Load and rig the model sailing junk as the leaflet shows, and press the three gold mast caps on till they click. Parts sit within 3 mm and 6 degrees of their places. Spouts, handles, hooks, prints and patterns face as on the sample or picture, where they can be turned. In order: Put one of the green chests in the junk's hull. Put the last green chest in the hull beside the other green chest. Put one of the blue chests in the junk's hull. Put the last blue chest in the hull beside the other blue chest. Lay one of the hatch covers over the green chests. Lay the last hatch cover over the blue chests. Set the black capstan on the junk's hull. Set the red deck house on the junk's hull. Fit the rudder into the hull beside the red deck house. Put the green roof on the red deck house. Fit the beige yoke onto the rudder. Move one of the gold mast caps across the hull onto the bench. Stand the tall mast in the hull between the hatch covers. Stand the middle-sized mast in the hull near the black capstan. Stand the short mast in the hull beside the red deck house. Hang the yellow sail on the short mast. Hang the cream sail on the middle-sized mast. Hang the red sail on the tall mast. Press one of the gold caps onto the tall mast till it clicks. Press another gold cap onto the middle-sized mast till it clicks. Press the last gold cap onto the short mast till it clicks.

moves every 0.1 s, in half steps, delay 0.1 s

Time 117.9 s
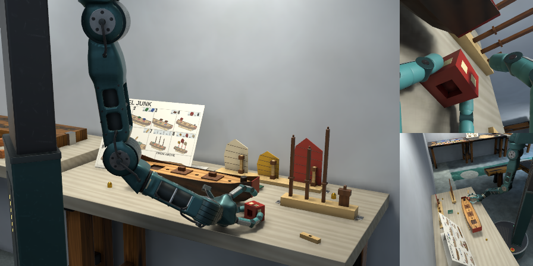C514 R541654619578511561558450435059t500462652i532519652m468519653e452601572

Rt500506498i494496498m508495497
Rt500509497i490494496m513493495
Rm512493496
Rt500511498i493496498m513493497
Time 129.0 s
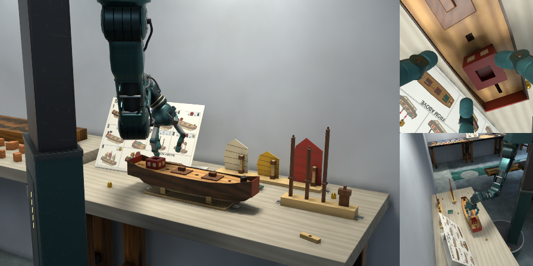C514 R472628686502600506400502498074t500455653i539522652m461522653e454591619

B564500501
B562500501
B557500501
B548500501
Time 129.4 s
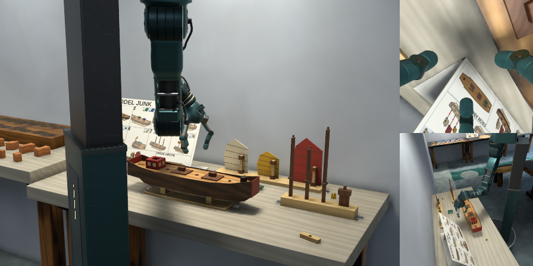C514 R496628698502600505400502497074t500455653i539522652m461522653e478591630

B536500501
B522500501
hold
hold
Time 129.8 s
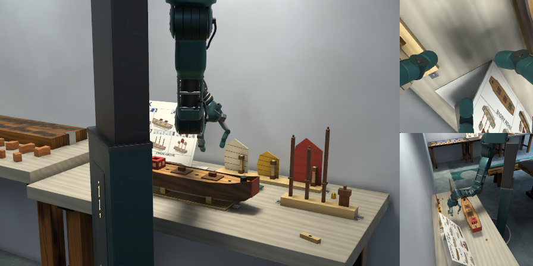C514 R509628704501600505400501497074t500455653i539522652m461522653e492591637

hold
hold
hold
R506482500501500499500t500501500i499499500m501499500
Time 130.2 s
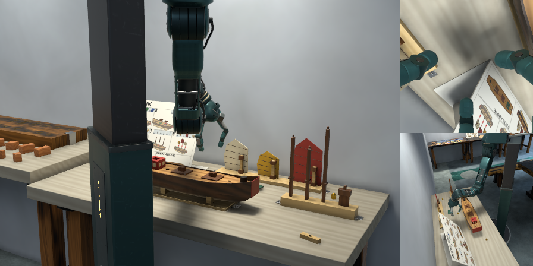C514 R507628703502600505400502497074t500455653i539522652m461522653e492591637

R507456499503500497500t500507500i494497500m506496500
R518430496506500497500t500512500i490494500m511494500
R536416491507500496500t500512500i490494500m511494500
R560416487509500495500t500512500i490494500m511494500
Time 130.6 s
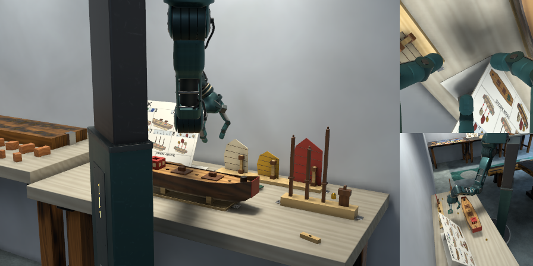C514 R510618703504600508400504497058t500463653i532519652m468519653e493590638

R580426485509500495500t500512500i490494500m511494500
R597444482509500495500t500512500i490494500m511493500
R602458479509500495500t500502499i498499499m503498499
R607470478509502495500t500505498i493496498m507496497
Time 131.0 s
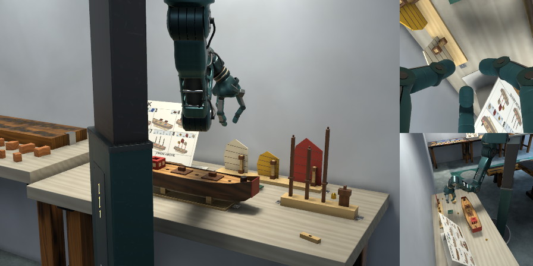C514 R528603700507599515400508498030t500478653i521512653m480511653e498589640

R606476478507502493500t500503500i496498500m503498500
R608480477507500493500i497498501
R608480474507500496500t500499501i501501501m499501501
R607482467506500497500t500504499i495497498m505497498
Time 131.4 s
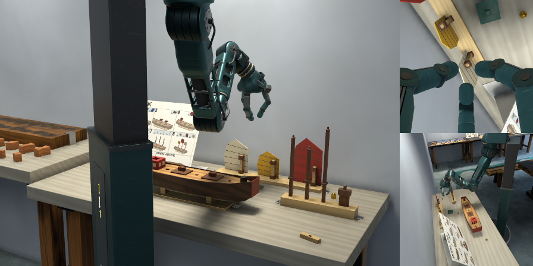C514 R550598695511597520401511498023t500481652i518510652m484509653e508589638

R604482458506500497500t500501500i499499500m501500500
R600480448
R594480442503500500500m498501501
R589480434
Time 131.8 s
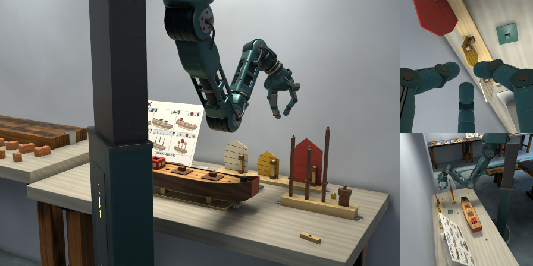C514 R572594686511597523401512499020t500482652i516509652m485509652e519588634

R583480428500500503500
R578480419499500504500
R572482417497500506500
R568482409497500506500
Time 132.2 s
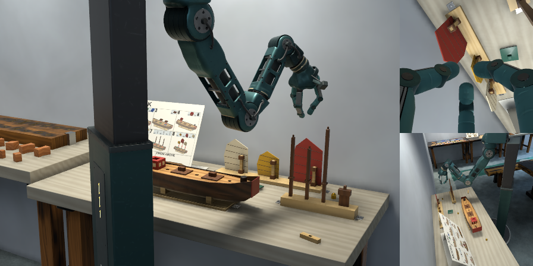C514 R589591670509597523400509499021t500482652i516509652m484509653e531586629

R564484408496500507500
R561492405494500508500
R561502408491500508500
R560522412491500508500
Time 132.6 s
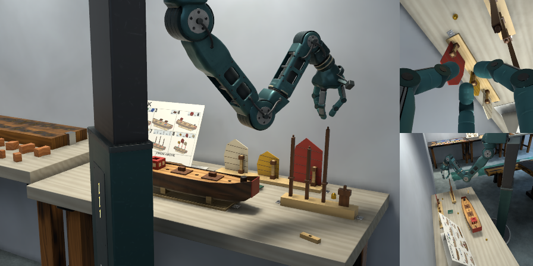C514 R602588651503598520400504498021t500482652i516509652m484509653e542582621

R555546419490500510500
R542572434491500511500
R532590453493500510500
R519604471491500508500
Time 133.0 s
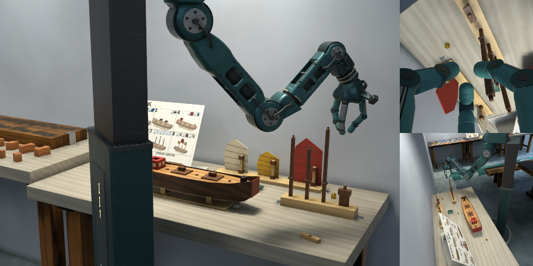C514 R612599635495599514400495498021t500482652i516509652m484509653e547581612

R510610485491500508500
R504608496491500508500
R500600500493500507500
R500578503
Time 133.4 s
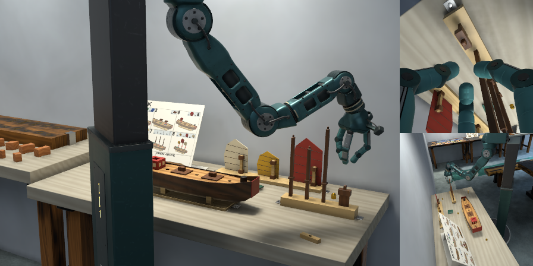C514 R614622632488599508401488498021t500482652i516509652m484509653e544584610

R499554501
R500526500
hold
R500500500
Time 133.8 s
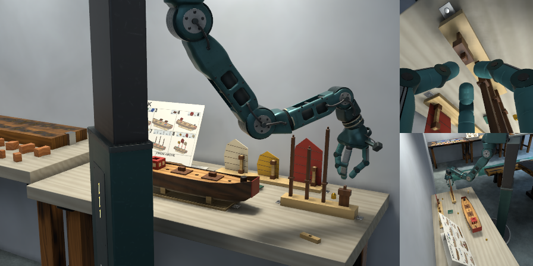C514 R614631632488599507401488498021t500482652i516509652m484509653e542586609

hold
R500502500
R500512500
R499524499500498500500
R499534499501498501500
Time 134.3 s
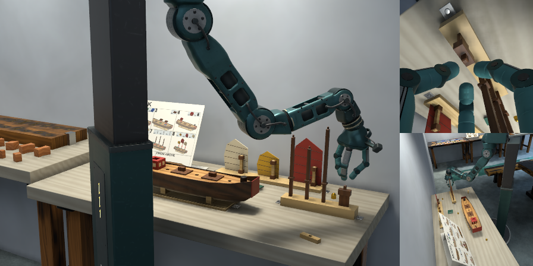C514 R614633632488599507401488498021t500482652i516509652m484509653e541586609

R500538500
R500534500
R500524500
R499512499
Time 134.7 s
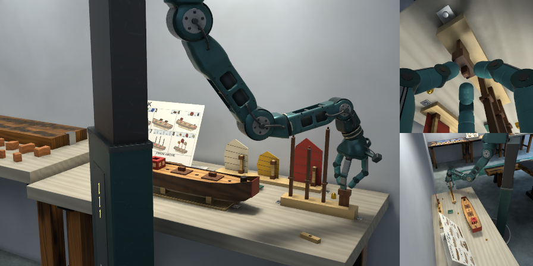C514 R614640632487599508401487497021t500482652i516509652m484509653e541587609

R499504499
hold
Rt500501501i498499500m503498500
Rt500503501i496498500m505497500
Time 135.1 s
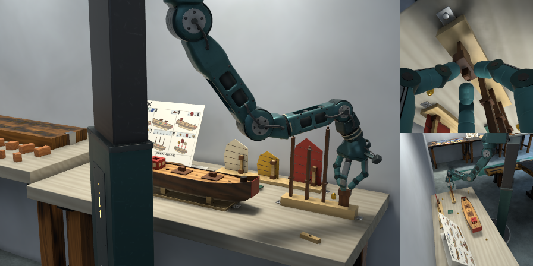C514 R614640632488599508401488497020t500483652i516509652m484509653e540587609

Rt500504501
Rt500504500i496497500m505497500
Rt500504500i496497500m505497500
Rt500504501i496497500m505497500
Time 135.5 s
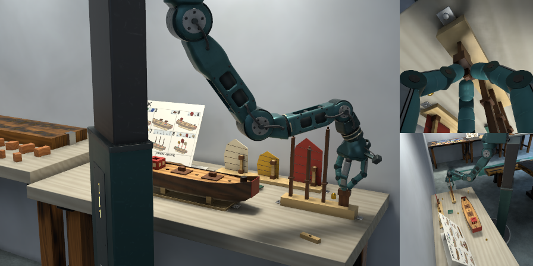C514 R614640632488599508401488497009t500488652i512507653m489506653e540587609

Rt500499500i495497500m501500499
Rt500503498i494497496m508496495
Rt500508495i488493492m514492491
Rt500513493i484491489m518489488
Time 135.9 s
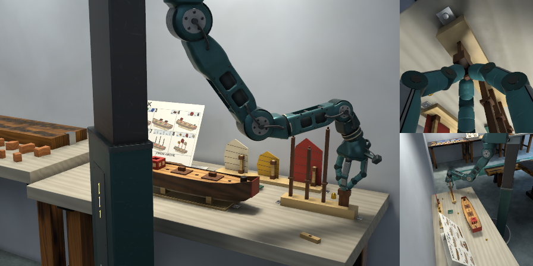C514 R614641632488599508401488497006t500489652i510506653m490506653e540587609

hold
hold
R500488500t500508496i489494493m513492492
R500474500t500509495i488493492m515491491
R501460501t500507497i490494494m512493493
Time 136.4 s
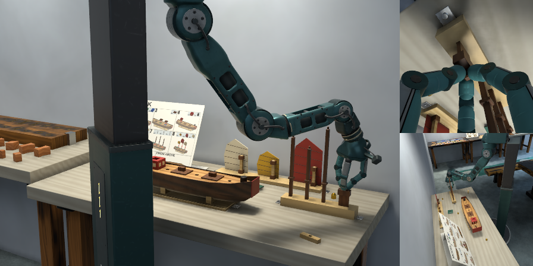C514 R614640632487599507401487497005t500490651i509505652m491505653e540587609

R499450501
R499428501506502494500m512492493
R499408499510504487500t500508496
R496394501514504483500t500509495m513492492
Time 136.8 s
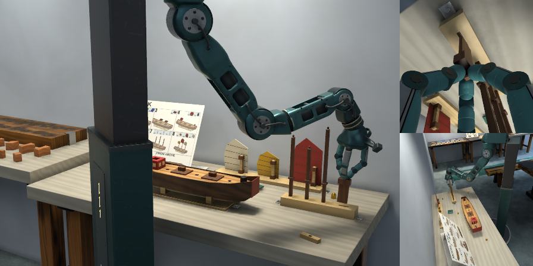C514 R614629632489599509401489498005t500489652i509505652m491505653e541586609

R494388508516504482500t500510495i488493492m514491491
R490390524516506482500t500511494i486492491m516490490
R485398542516506482500i485491491m517489489
R477418569516506485500m517489489
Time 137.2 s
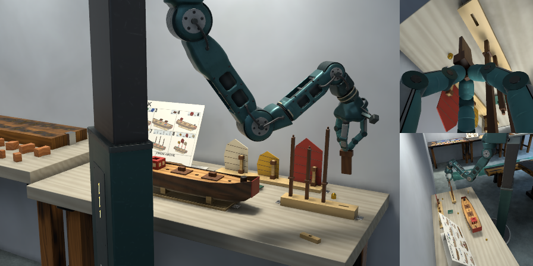C514 R613607634503598520400503501005t500490652i509505652m491505653e540587608

R473444587514506486500t500511494i486492491m517489489
R467472601513506488500t500510495i488493493m514491491
R464496607513504490500t500508496i491494494m512492493
R463514608510504493500m512492493
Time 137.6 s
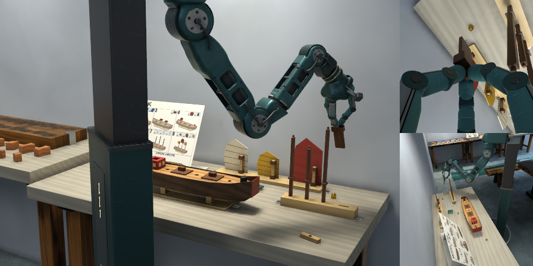C514 R608594651515594529401514506005t500490652i509505652m491505653e538587615

R460524605509504497500m512492493
R447530598506504500500i490494494m512492493
R433532586503504506500m512492493
R417534563500504508500m512492493
